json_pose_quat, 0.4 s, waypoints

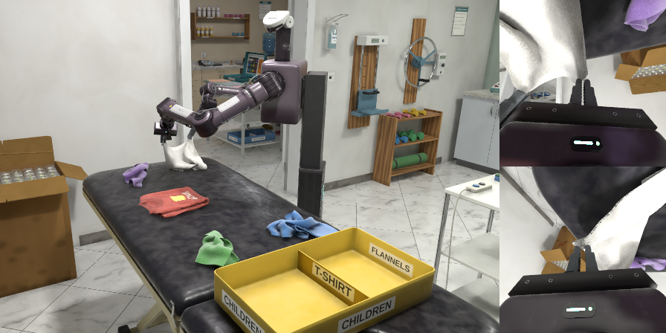R 554 -94 987, 51 2 -86, -39 90 -21, 9. L 650 32 988, 41 -52 -75, 86 49 13, 4. Base. Camera -320 2077 1576, 23 -92 -31, -97 -25 2
{"right": {"position": [0.554, -0.094, 0.987], "rotation": [0.262, -0.220, 0.938, -0.050], "gripper": 0.009}, "left": {"position": [0.650, 0.032, 0.988], "rotation": [0.329, 0.492, 0.797, -0.120], "gripper": 0.004}, "base": [0.000, 0.000, 0.000]}

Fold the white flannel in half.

{"right": {"position": [0.571, -0.093, 1.031], "rotation": [0.300, -0.347, 0.886, -0.072], "gripper": 0.006}, "left": {"position": [0.640, 0.058, 1.031], "rotation": [0.360, 0.475, 0.798, -0.087], "gripper": 0.000}}
